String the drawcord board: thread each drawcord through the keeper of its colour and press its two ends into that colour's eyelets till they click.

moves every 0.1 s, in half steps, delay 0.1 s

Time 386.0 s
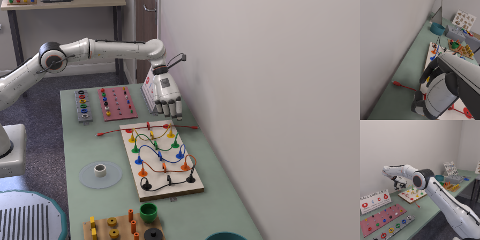C532 R509739631525597505519500402011t524543655i525590656m509562605r486558594l470556585e384675626

R510516501
hold
hold
hold
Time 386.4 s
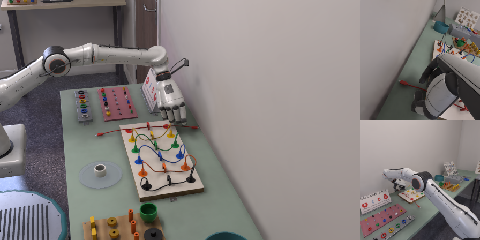C532 R511743632527596506520501402011t524543655i525590656m509562605r486558594l470556585e385676626

R509504499
R519508500501496498500
R532516499501494498500
R540518498501494498500
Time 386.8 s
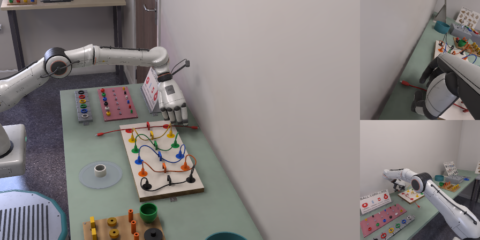C532 R514744632527596507522501402011t524543655i525590656m509562605r486558594l470556585e388680627

R539522497501494498500
R532520499499494498500
R519518500
R509520499501498498500
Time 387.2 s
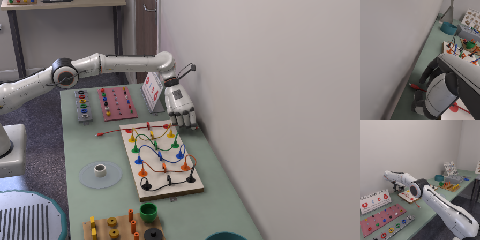C532 R522749632527596507526500403011t524543655i525590656m509562605r486558594l470556585e393692627

R503516497
R501510498
R499504498
hold
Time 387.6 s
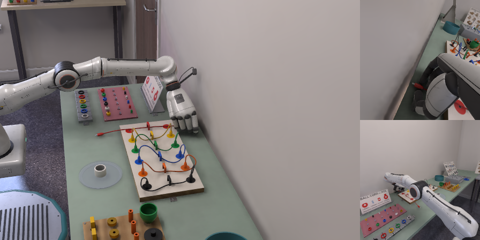C532 R523753632528596508526500404011t524544654i525590656m509562605r486558594l470556585e393692627

hold
R498500499
Rt500502500i500497500
Rt500504500i500495500
hold
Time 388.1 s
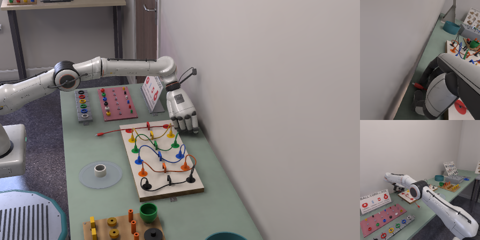C532 R523753632528596508526500403011t525544654i525590656m509562605r486558594l470556585e393692627

Rt500503500i501495500
Rt500502500i501495500
Rt499502500i500495500
Rt499503500i500495500
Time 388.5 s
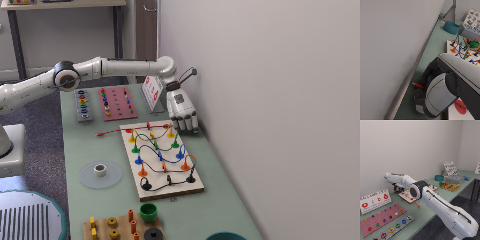C532 R523753632528596508526500403003t525548654i526583656m509562605r486558594l470556585e393692627

Ri500495500
Rt500499500i500499500
Rt501504498i501496497m500500499r500500498l500500499
Rt502510496i502491495m500500495r500500496l501500496
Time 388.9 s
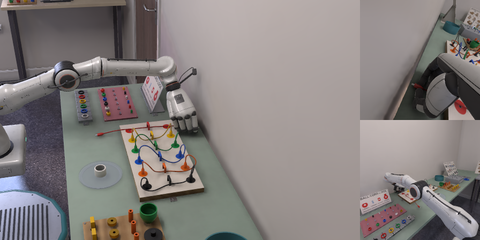C532 R523753632528596508526500403000t524549654i526580657m509562605r486558594l470556585e393692627

Rt502514494i503487493r500500496
R498496499t501509497i501492496m500500495r500500496l501501496
R498488499t500504498i500496498m500500496r500500496l501501496
R498480499m500500496r500501496
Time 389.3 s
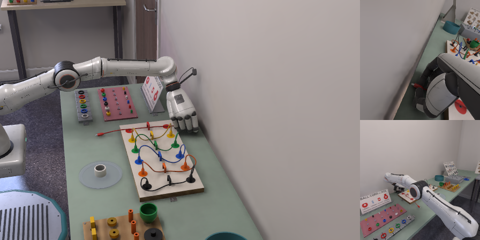C532 R523753632528596508526500403000t525551654i526579656m509562599r486557589l470556580e393692627

R496470499499494502500t501504498m500500496r500501496l500501497
R491466501498486506500m500500496r500501496l500501497
R484468505495472511500t501506498i501494498m500500496r500501496l500501497
R479476508490458518500t501507498m500500496r500501496l500501497
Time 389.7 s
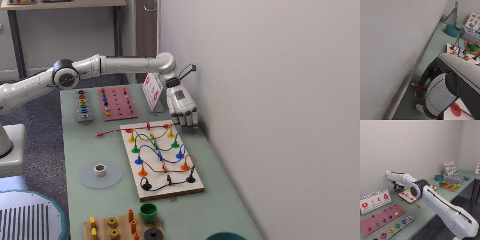C532 R522747632524597509534500406000t525550654i526579656m509562593r486558583l470558575e391686626

R474478511487450521500m500501497
R473478513485446521500t501509496i501492496m500502498r499502498l500501498
R473478515484444518500t501510496i502491495
R473480515482444518500t501511495i502489494m500501499r499502499
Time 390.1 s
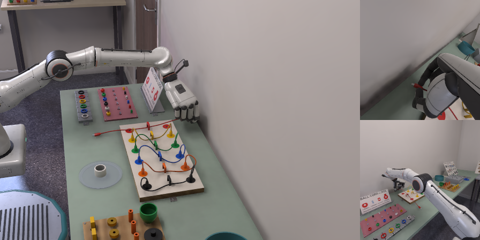C532 R517743634508600505563498423000t525551654i526579656m509563590r486559580l469559573e387678624

R471480514481446515500t502513495i503488494
R471480514478446512500t502514494i502487493
R472482510474448511500i502487493
R471486506472448510500
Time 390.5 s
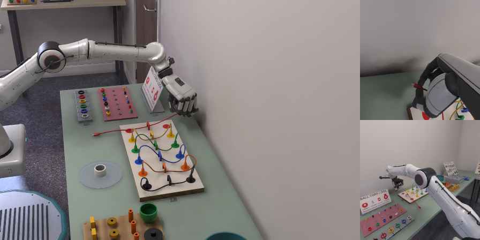C532 R509739637497599486592497461000t524552654i526578656m509564589r485561579l469559572e379667623

R470490501469452507500
R468492494463456503500
R469496486460458500500
R470500481459462498500t502512494i502489494
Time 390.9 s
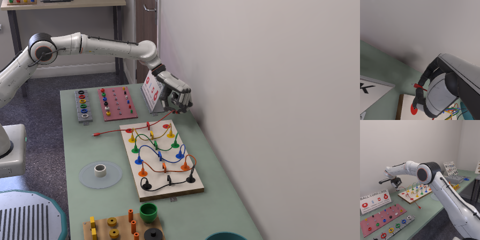C532 R503736635502591460600496497000t524552654i526578656m509564589r485561579l469559572e371659623

R468504476454464492500t502510495i502491495
R468506474455466490500t502509496i502492496r500501499
R473504477465474491500t501507497i501493497
R481504482473480492500t501506497i501494497
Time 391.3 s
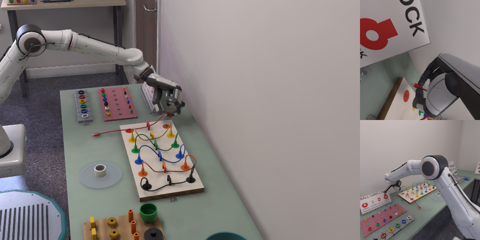C532 R498737629522573435596495526000t524551654i527579656m509564589r486561579l469559572e362651622

R484504483478484491500t501507497i501493497
R484506485480486492500t502509496i502492496
R488508490485490495500t501508497i501493497
R494512494492496498500t501506497i500495497
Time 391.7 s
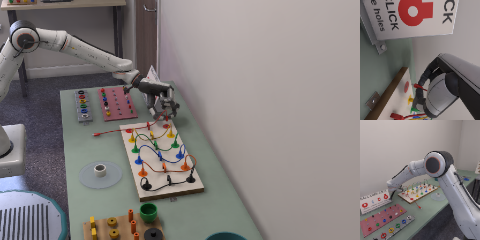C532 R495737625535559427592494539000t524551654i527579657m509564589r486561579l469559572e359649621

R499508498
R499502498500500500500
Ri501494497
hold
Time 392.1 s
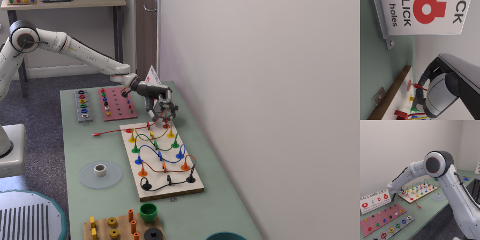C532 R495739625536557426592494540000t524551654i526579656m509564589r486561579l469559572e359649621

hold
hold
hold
R499498498
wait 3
R497500497
R497502495
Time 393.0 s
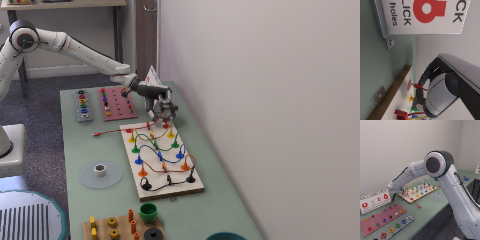C532 R495739625536557426592494540000t524551654i526579656m509564589r486561579l469559572e359649621

R500504494
R500506494
R502504494
R502502494
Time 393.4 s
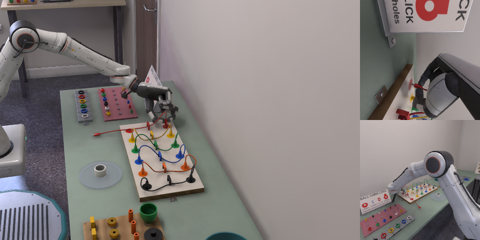C532 R495740624536557426592494540000t524551654i526579656m509564589r486561579l469559572e360650621

R504502493
R504502495
R503500497
R501500496
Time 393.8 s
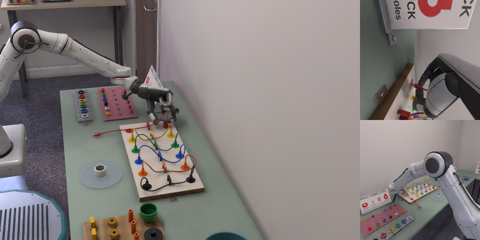C532 R496741623535558426592494540000t524551654i526579656m509564589r486561579l469559572e361650621

R498500499
R495500503
R495500503
R496500501t502508497i501493497
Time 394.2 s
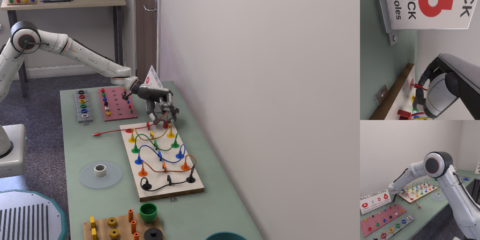C532 R496741623536558426592494540000t524551654i526579656m509564589r486561579l469559572e361650621

Rt503509496i502492496
Rt503511495i502490495
Rt503512495i502489495
Rt503513494i502488494
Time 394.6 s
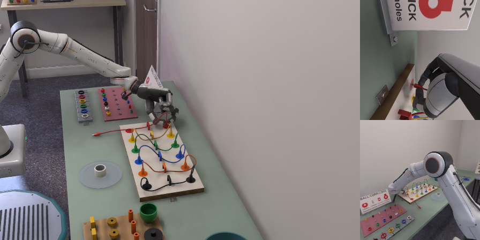C532 R496741623536558426592494540000t524551654i526579656m509564589r486561579l469559572e360650621

Rt503517492i503484491r500500501
R498502501t504524487i505478486m500500501l500500501
R499502504t504525486i505477485
R499506504t505525486i505476485r500500499
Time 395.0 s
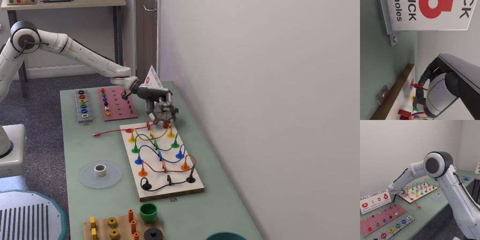C532 R496741623536558426592494540000t524553653i526578656m509564589r486561580l468559572e361650621

R497508503l501500500
R498510501m500500499
R496516499
R494518498
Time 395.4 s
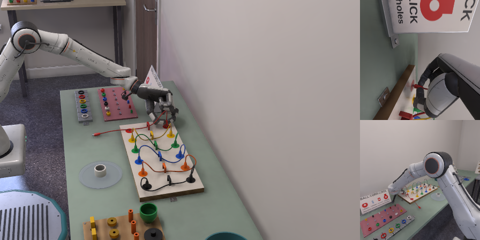C532 R496742624536557426592494540000t523553653i526578656m509564590r486561579l469559572e361650622

R494520498
R495524496
R493526496
R492520498
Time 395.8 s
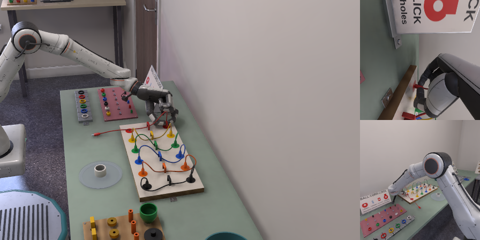C532 R496743624536557427591493540000t522553653i526579656m509564589r486561579l469559572e362651622

R492520500498500501500
hold
hold
hold
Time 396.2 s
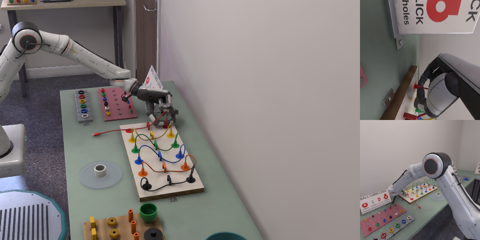C532 R496744624536557426591493540000t522553653i526579656m509564589r486561579l469559572e362651622

R493520496
hold
hold
R495506496t503513494i502486493
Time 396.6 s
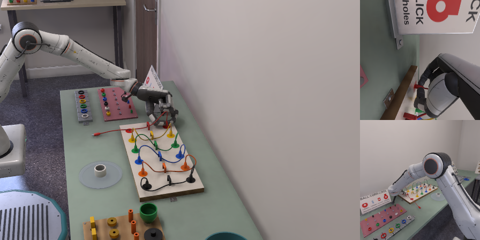C532 R496744624536557426591493540000t521553653i526579656m509564589r486561579l469559572e362651622

R497496497500500500500t501500500i500499500
R499494498t500499500i500501500
Rt500499499
Rt500498499i500501499
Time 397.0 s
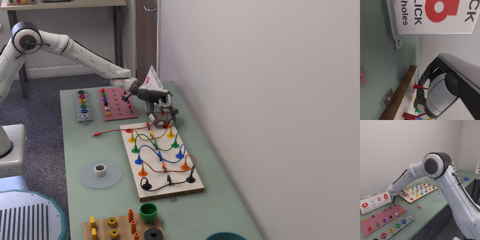C532 R496743624536557426591493540000t521551653i526581657m509564589r486561579l469559572e361651622

Rt500498499i500502499
Rt501492501i499509499m500498506r500498505l501498503
Rt502494502i499510500m500497510l501496505
Ri499506500m500498511r500498509l501498507
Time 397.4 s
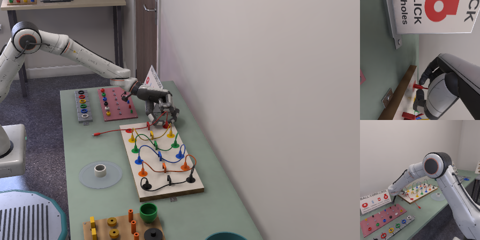C532 R496743624536557426591493540009t522545654i525589656m509562595r486559583l469557575e361651622

Rt502499501m500500509r500498507l500499505
R498498501i500499500m500501506r500500505
R494490505m500500503r500500503l501500502
R492480512m500500502r500500503l501500502
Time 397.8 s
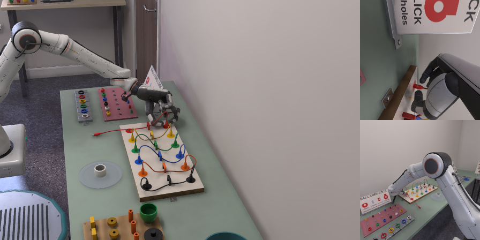C532 R495742625536557426591493540011t524544655i525590656m509561604r486558591l469556581e361650622

R487464517504496501500l501500502
R478452516507490504500r500499502l500500503
R467442505516480509500
R461440492525472514500
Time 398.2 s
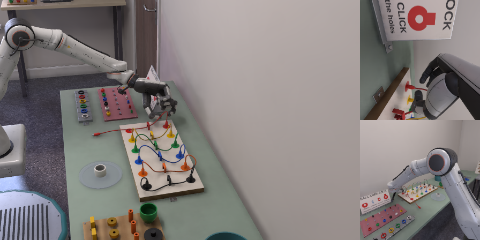C532 R492735628539560431589494545011t524544655i525590656m509561605r486557593l470556584e356647620

R469452486523474513500
R480472490516482509500
R485488493510488507500
R485488493508490507500
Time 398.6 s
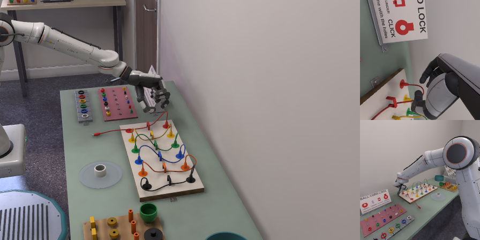C532 R486727627545572448580493560011t524544655i525590656m509561605r486557594l469556585e341639611

R488488492509492505500
R491490495507494504500
R491492495505494504500
R493492496503494503500
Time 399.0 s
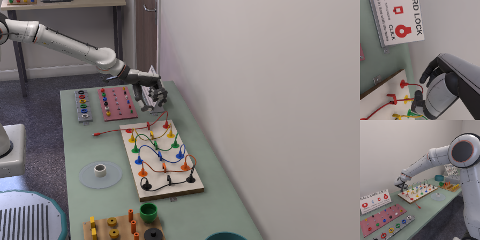C532 R484725627546576454577493564011t524544655i525590656m509561605r486557594l469556585e338638608

R491492495503496503500
R491492495505496504500
R491492495505494504500
R491492495505494504500
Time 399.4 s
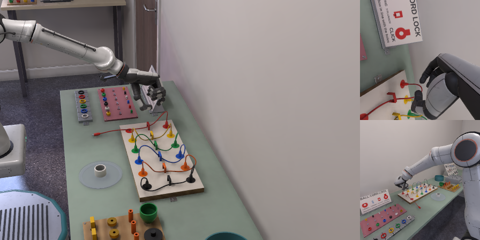C532 R483723626546578458574493567011t524544655i525590656m509561605r486557594l469556585e337637607

R490494497505494506500
R491496495505494506500
R491498495503494503500
R491496495503494503500
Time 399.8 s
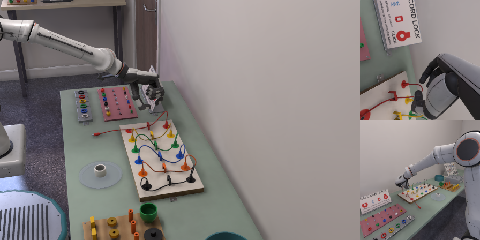C532 R481723625545581462571493570011t524544655i525590656m509561605r486557594l469556585e336637606

R487496494505494506500
R483494493508490509500
R481494492508488509500
R483492493508488507500
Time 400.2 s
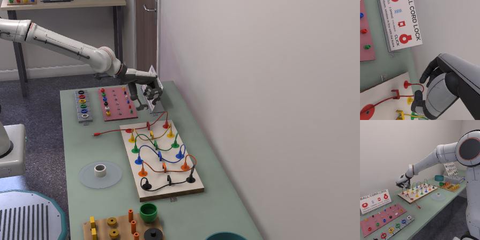C532 R478722624543585469566493575011t524544655i525590656m509561605r486557594l469556585e334636605

R483494493508488509500
R484494491508488509500
R476496489509484513500
R469498486510480516500
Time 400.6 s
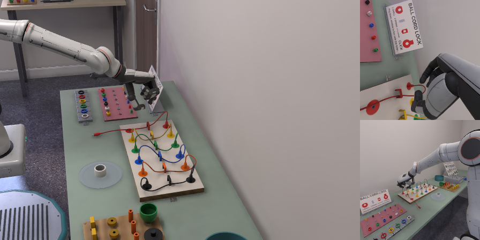C532 R474721623540589479558493581011t524544655i525590656m509561605r486557594l469556585e333636603

R467500486511478518500
R467500486513476521500
R467500486511478520500
R465500485508478521500
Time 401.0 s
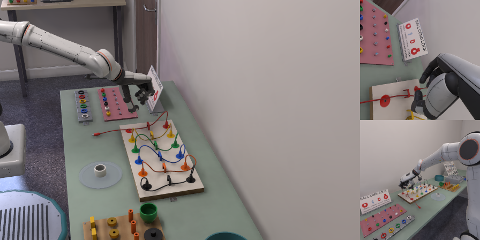C532 R466722621531595492544493589011t524544655i525590656m509561605r486557594l469556585e336637601

R465500485508478521500
R465500483508478521500
R465502483508476523500
R465502483505478525500
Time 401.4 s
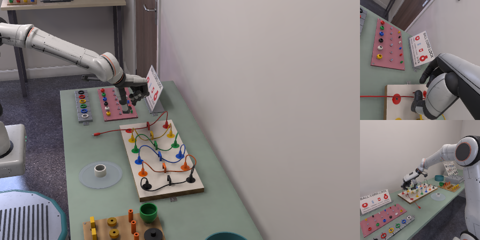C532 R458722619518598503528492596011t524544655i525590656m509561605r486557594l469556585e342639598

R465502485503478524500
R463506485503476526500
R455520482501470532500
R448538480499464537500
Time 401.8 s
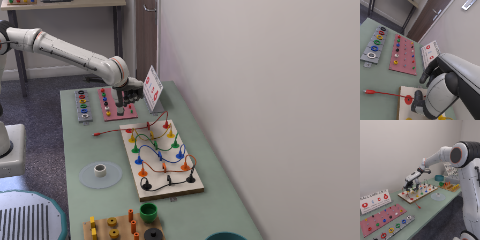C532 R449723616500600507510493599011t524544655i525590656m509561605r486557594l469556585e351643596

R448564480495464538500
R453582484490468534500
R462576488489474528500
R473558492490482520500
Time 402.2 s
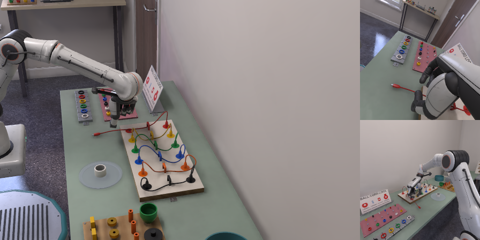C532 R438738612476597499487497599011t524544655i525590656m509561605r486557594l469556585e364650595

R485532493493490510500
hold
R496500499499500502500
hold
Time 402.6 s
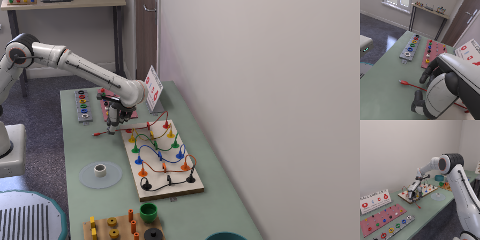C532 R436743611472596496483499599011t524544655i525590656m509561605r486557594l469556585e367652595

hold
R489504501
R477508501
R463514503
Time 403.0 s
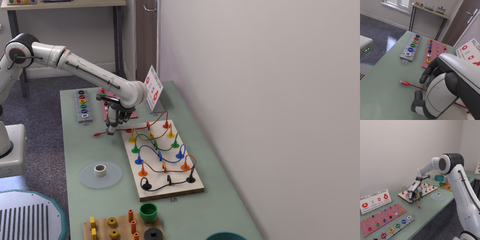C532 R434744612471596495483500599011t524544655i525590656m509561605r486557594l469556585e366651595

R455518503499500502500
R457522504
R466522502
R479522502
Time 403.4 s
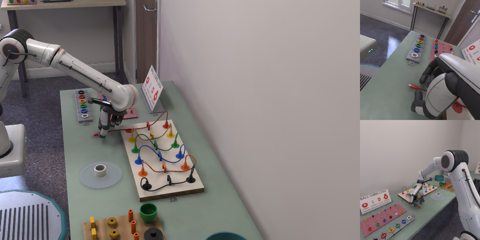C532 R426748612470595495483500599011t524544655i525590656m509561605r486557594l469556585e362649596

R489520503
R495518503
R498512501
hold
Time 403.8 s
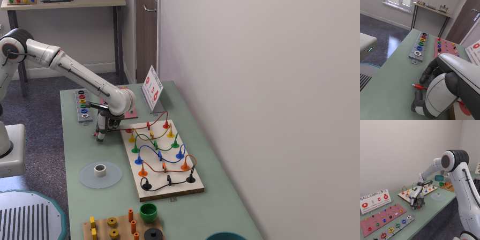C532 R424753613470595495483500599011t525544654i525590656m509561605r486557594l469556585e361648596

hold
Rt500504500i501496500
hold
Ri500496500
R498500499t500502500i500496500
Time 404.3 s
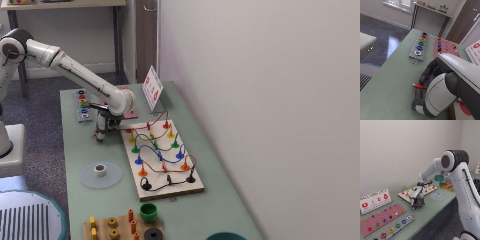C532 R424753613470595495483500599006t525547654i526587656m509561605r486557594l469556585e361648596

Rt499502500i500496500
Rt499503500i500496500
Ri500496500
Rt500503501i501496501
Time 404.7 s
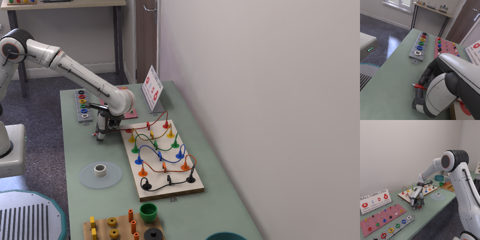C532 R424753613470595495483500599001t524550654i526582656m509561605r486557594l469556585e361648596

Rt500499500i500499500
Rt501504498i501496497m500500499r500500498l501500499
Rt501509495i501491494m500500496r500500496l501500496
Rt501514494i502488493m500499495r500500496
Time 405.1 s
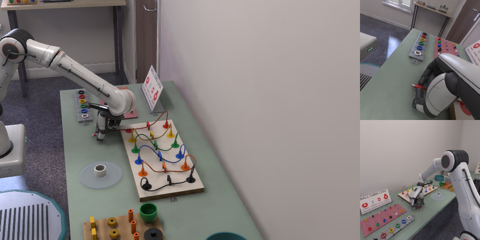C532 R424753613470595495483500599000t525551653i526580655m509561603r486557592l470556583e361649596

R500494500t501511495i502490495m500500495r500500496l501501496
R500486500t501506498i501493498m500500495r500500496l501501496
R499476502501502498500t501504499i501495499m500500496r500500496
R501468502501508496500i501495498m500500496r499501496l500501497
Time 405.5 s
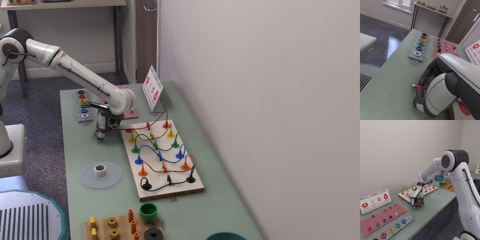C532 R424751613471595495484500599000t524552653i526580656m510561597r487557586l470557578e360648596

R507466504501520490500m500500496r499501496l500501497
R515470507502534480500t501506498i501494497m500500496r500501496l500501497
R517474512500544473500t501507498i501493497m500501496r500501497l500501497
R519476512497550468500t501508497i502492496r500502498
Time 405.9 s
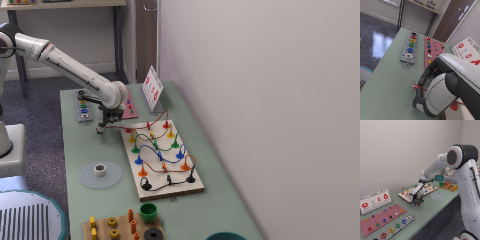C532 R427745615480598501502500600000t525552654i526579656m510561592r486558582l470558574e353644596

R523476515495552467500t501510496i502490495m500502498r499502498l500501498
R523476515493554467500t501511495i502489494
R523478515488554465500t501513494i502488493m500501499r499502499
R523480513484552464500t501514493i502486492
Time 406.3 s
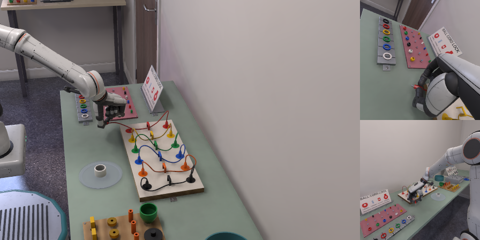C532 R434740618503600499541499591000t525552654i527579657m510563590r486559580l469559572e332636599

R522484511483544468500
R519490506485532474500t502515493i503485492
R516494503486524479500
R514494502485522481500
